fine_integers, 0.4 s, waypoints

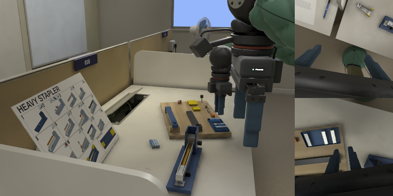R 573 -230 121, -3 0 -100, -30 95 1, 22. L 588 371 310, 0 0 -100, 0 -100 0, 110. Camera 678 847 500, 16 -94 -30, -99 -16 0
57333,-22959,12141,4777,-30788,-74,2215,58790,37125,31019,-31408,-7,24,11000

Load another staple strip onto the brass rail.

56026,-26651,9491,3242,-30971,-64,2215,58847,37113,30997,-31400,-6,18,11000
